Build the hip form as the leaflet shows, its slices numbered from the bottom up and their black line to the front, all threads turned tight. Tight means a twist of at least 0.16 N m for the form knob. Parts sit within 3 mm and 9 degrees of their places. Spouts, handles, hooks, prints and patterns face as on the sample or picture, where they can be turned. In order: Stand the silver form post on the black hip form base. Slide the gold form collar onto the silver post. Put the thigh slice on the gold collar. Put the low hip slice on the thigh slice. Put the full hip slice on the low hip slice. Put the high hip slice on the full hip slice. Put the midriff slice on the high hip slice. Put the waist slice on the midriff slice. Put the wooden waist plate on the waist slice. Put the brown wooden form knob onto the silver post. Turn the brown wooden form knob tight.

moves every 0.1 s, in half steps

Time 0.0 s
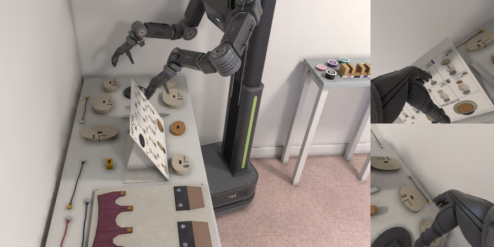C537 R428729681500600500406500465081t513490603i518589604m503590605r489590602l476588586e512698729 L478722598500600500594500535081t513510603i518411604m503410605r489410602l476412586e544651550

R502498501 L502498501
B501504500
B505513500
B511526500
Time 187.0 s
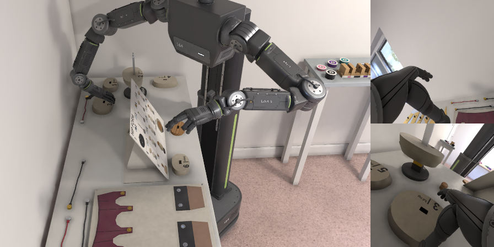C537 R398769651493597522600506507081t512469589i518610590m503610591r490611588l474605570e415664652 L502680481440579487565557550081t513510603i520411604m505411605r492467556l482467550e615666518

R502508500
R502510500
R502512500
R502512500
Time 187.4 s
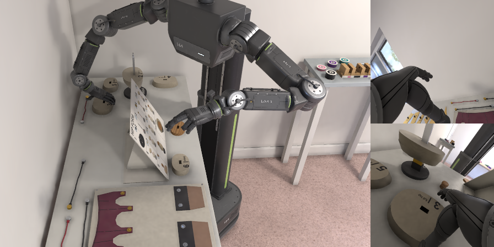C537 R399771651493597522600506506081t512469589i518610590m503610591r490611588l474605570e415665651 L502680481440579487565557550081t513510603i520411604m505411605r492467556l482467550e615666518

R502514502
R502514500
R502514500
R502512500
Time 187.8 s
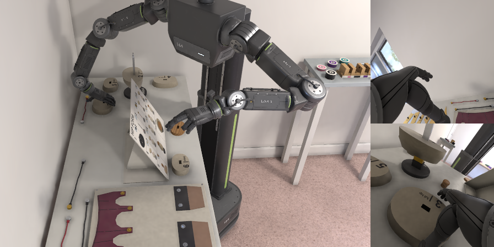C537 R399773651493597522600506506081t512469589i518610590m503610591r490611588l474605570e416668650 L502680481440579487565557550081t513510603i520411604m505411605r492467556l482467550e615666518

R502512502
R502512500
R500514500
R502514500
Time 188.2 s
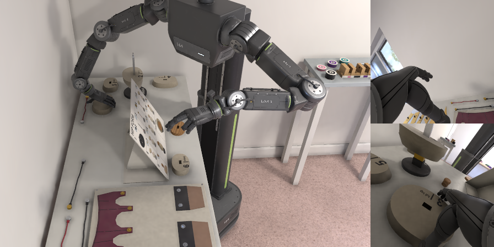C537 R399775651493597522600506506081t512469589i518610590m503610591r490611588l474605570e417671648 L502680481440579487565557550081t513510603i520411604m505411605r492467556l482467550e615666518

R502512502
R502508500
hold
hold
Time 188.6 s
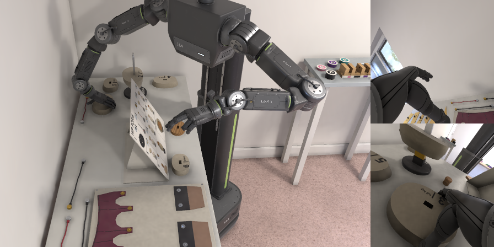C537 R399777651493597522600506506081t512469589i518610590m503610591r490611588l474605570e418673647 L502680481440579487565557550081t513510603i520411604m505411605r492467556l482467550e615666518

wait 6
Rt500505504i500495504m500496504r500494505l501497504
hold
Rt500504504i500495504m500496504r500494504
Ri500500499m500495504r500493504l501497503
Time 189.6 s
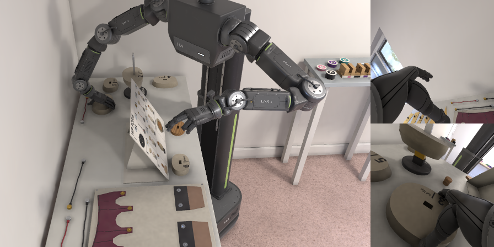C537 R399777651493597522600506506081t512473593i518606593m503606595r490605593l475602574e418673647 L502680481440579487565557550081t513510603i520411604m505411605r492467556l482467550e615666518

Rt500501502i500501499m500495504r500494504l501496504
Rt500502502m500495504r500495503
Rt500503502m500495504r500496503l500497503
Rt500504502m500496502r500495503l500496503
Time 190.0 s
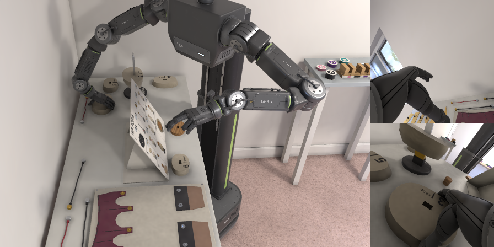C537 R399777651493597522600506506081t513475595i518607592m503601599r490599597l476598578e418673647 L502680481440579487565557550081t513510603i520411604m505411605r492467556l482467550e615666518

Rt500504502m500500499l500496504
Rt500504502r500495503l500496504
Rt500503502r500495503l500495504
Rt500503502r500494503
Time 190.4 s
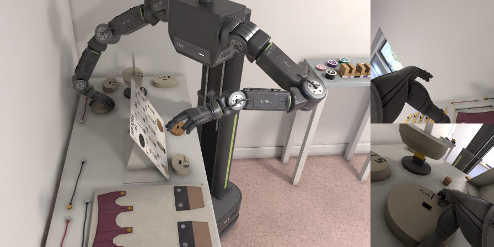C537 R399777651493597522600506506081t513480598i518607592m503601598r490597599l476593582e418673647 L502680481440579487565557550081t513510603i520411604m505411605r492467556l482467550e615666518

Rt500503502r500499500l500494504
Rt500502501r500503497l500501500
Rt500508503i500495503m500497501l500506495
Rt500504502i500497502m500498501
